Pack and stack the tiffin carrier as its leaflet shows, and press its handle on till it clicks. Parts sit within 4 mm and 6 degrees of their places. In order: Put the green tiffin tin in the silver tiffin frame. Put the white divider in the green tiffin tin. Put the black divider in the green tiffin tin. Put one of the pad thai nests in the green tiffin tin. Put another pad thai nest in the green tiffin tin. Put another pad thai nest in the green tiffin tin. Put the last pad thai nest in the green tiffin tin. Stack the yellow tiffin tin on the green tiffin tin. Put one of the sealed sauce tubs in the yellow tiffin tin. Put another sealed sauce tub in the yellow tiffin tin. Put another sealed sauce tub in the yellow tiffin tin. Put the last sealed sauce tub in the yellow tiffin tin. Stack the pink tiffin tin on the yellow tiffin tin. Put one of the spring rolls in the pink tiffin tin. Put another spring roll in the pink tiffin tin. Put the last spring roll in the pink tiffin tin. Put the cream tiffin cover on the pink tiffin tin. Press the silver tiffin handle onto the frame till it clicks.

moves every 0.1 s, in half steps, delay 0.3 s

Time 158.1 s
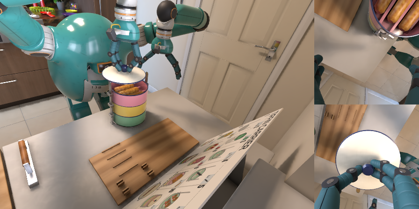C536 R481558382500600499406500533013t500485645i512516646m488515646e418511348 L512576418500600500406500533126t500591635i512410636m488409636e558528476

R500500503
hold
R500498500
R500506500
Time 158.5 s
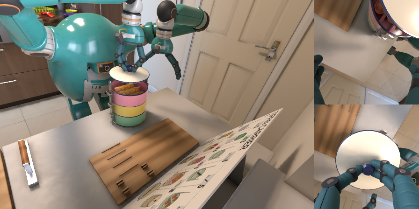C536 R484563393500600500405500532013t500485645i512516646m488515646e423511350 L512576418500600499406500533126t500591635i512410636m488409636e558528476

R501520498
R502532501497500500500
R502538501
R500536500
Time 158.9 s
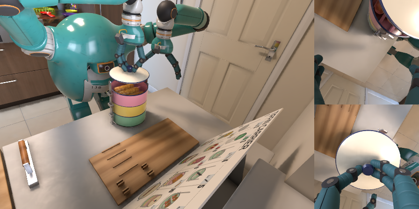C536 R484563393500600500405500532013t500485645i512516646m488515646e423511350 L512576418500600499406500533126t500591635i512410636m488409636e558528476

R498530499
R497524500
R499520502
R500512500
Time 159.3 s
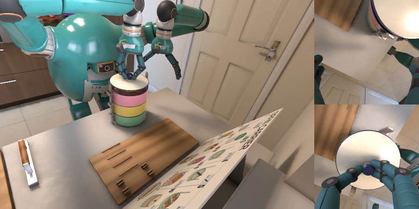C536 R484572393500600499405500532013t500485645i512516646m488515646e424514349 L512576418500600499406500533126t500591635i512410636m488409636e558528476

hold
R500500500
hold
hold
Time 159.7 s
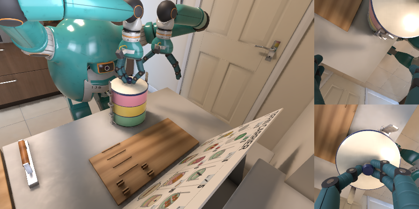C536 R484575393500600499405500532013t500485645i512516646m488515646e425516348 L512576418500600499406500533126t500591635i512410636m488409636e558528476

R500500500t500507497i500494498m500495498
Rt500500499i500499500m500499500
Rt500498500i500502500m500502500
Rt500498500i500503500m500503500
Rt500497500i500504500m500504500
R500498500t500492500i500508500m500508500
R500486500t500491500i500509500m500509500
R498472499t500494501i500506501m500506501
R492458491500494500500m500502501e482482503
R480448480500488500500e472482500
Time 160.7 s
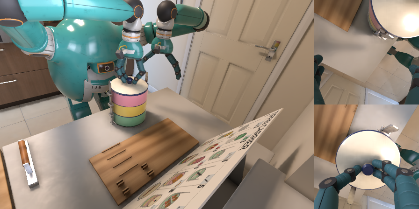C536 R484575393500600499405500532021t500481645i512519646m488519646e425516348 L512576418500600499406500533126t500591635i512410636m488409636e558528476

R466452466500482500500i500499500e453490487
R452462452500478500500
R438480437500474500500
R429496429500470500500
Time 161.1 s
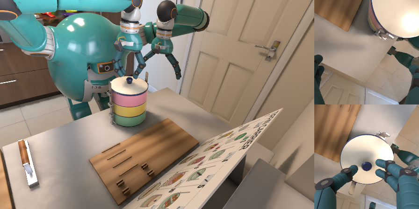C536 R482567391500600499404500528035t500473646i512526647m488525647e421513348 L513576418500600499406500533126t500591635i512410636m488409636e558528476

R424510423499468502500
R424520423499468502500e403534476
R423528424499468502500e401534484
R423530424500468503500e401538490
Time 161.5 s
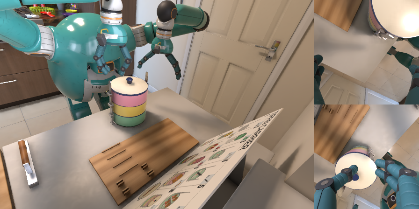C536 R471562381501600499401501512035t500473646i512526647m488525647e405515341 L513576418500600499406500533126t500591635i512410636m488409636e558528477

R425532424500468503500e405536498
R427536425500466500500
R426538427500466500500
R426538427499468502500
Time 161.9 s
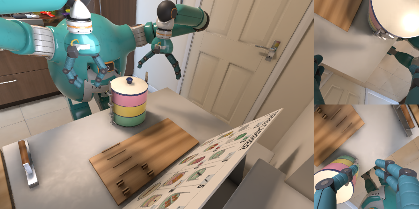C536 R453567362500600500401500485035t500473646i512526647m488525647e384523337 L512576418500600499406500533126t500591635i512410636m488409636e558528477

R428540427499468502500
R428540427499468502500
R430540431499468502500
R435538437499470502500
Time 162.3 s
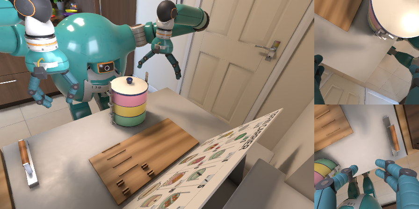C536 R437575346500600500408501462035t500473646i512526647m488525647e364531340 L512576418500600499406500533126t500591635i512410636m488409636e558528477

R450530450499478502500
R466520466499484502500
R483510483
hold
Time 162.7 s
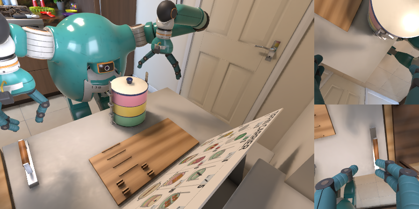C536 R423584332500600501419500442035t500473646i512526647m488525647e350535346 L512576418500600499406500533126t500591635i512410636m488409636e558528477

R500500500498500499500
hold
R500500500500500500500
R500502500t500502500i500499500m500499500
